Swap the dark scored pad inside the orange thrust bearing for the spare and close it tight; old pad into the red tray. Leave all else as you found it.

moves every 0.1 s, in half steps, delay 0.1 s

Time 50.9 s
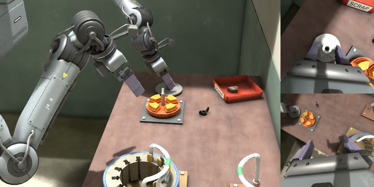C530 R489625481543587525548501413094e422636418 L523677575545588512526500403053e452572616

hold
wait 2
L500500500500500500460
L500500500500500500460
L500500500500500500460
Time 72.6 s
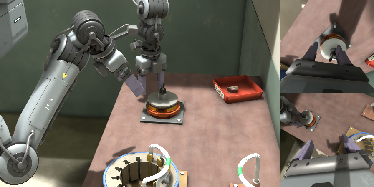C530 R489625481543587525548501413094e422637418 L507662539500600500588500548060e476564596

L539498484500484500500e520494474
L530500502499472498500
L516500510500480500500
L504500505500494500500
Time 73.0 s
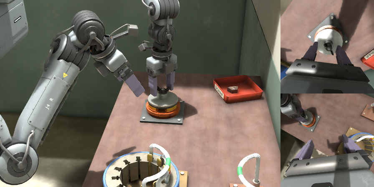C530 R490625481543587525549501413094e422636418 L514662536500600500581500559060e478563593

hold
hold
L498500501500460500484
L498502501500426500460
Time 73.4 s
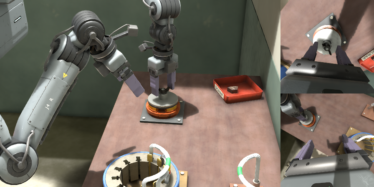C530 R489625481543587525548501413094e422636418 L514662536500600500577500563060e478564593

L500502500500446500460
L502500499500482500460
L500498500500498500460
L500500500500500500470
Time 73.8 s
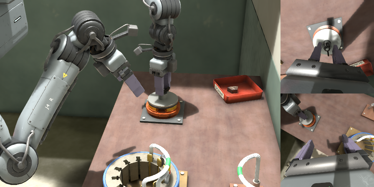C530 R489625481543587525548501413094e422636418 L514662537500600500553500585023e477565593

hold
hold
hold
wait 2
L500500500500518500500
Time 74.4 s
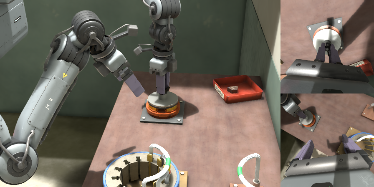C530 R489625481543587525548501413094e422636418 L514662536500600500553500585018e477565593

L500500500500538500500
L500500500500558500500e503486497
L500500500500574500500
L500500500500580500500
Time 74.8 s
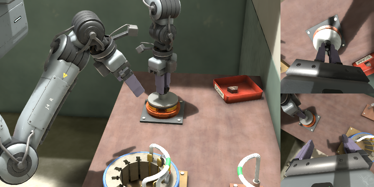C530 R489625481543587525548501413094e422637418 L514662537500600500579500562018e478563593

L500500500500582500500
L500500500500584500500
L500500500500584500500e505482493
L500500500500582500500
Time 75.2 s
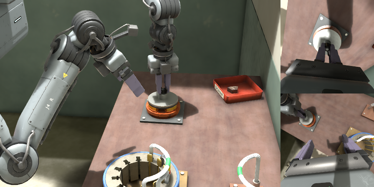C530 R489625481543587525548501413094e422636418 L514662537500600500600500503018e479561592

L500500500500582500500
L500500500500582500500
L500500500500582500500
L500500500500584500500e505486496
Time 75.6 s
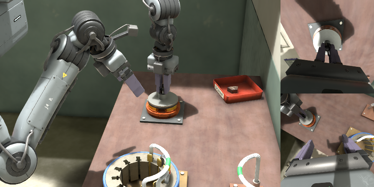C530 R489625481543587525548501413094e422636418 L514662537500600500582500443018e479559591

L500500500500584500500
L498500501500582500500
L498500501500582500500e503482495
L498500501500584500500
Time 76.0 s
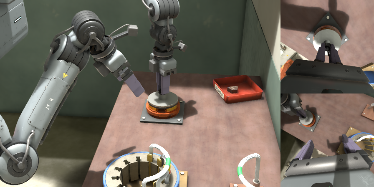C530 R489625481543587525548501413094e422636418 L514662536500600500531500405018e480555590

L498500501500584500500
L498500501498582501500
L498500501498582501500e502482496
L498500501500582500500e500494500
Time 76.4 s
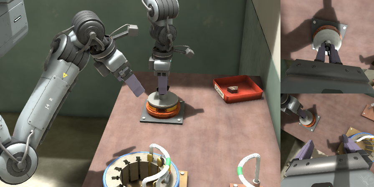C530 R489625481543587525548501413094e422636418 L514662536500600500468500405018e481552588

L498500501500582500500
L498500501500582500500
L498498501500582500500e498500504
L498498501500584500500
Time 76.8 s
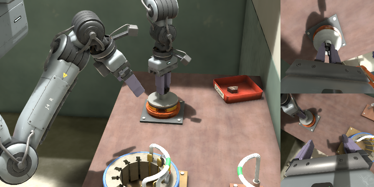C530 R489625481543587525548501413094e422636418 L514662536500600500418500442018e481552588

L498498501500584500500
L500498503501586502500e500500500
L498498501501584502500e498510504
L500500500500468500500e502496496
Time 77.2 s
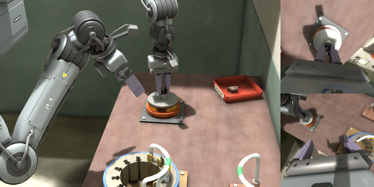C530 R489625481543587525548501413094e422636418 L514662536500600500400500500018e481553589

hold
hold
hold
hold
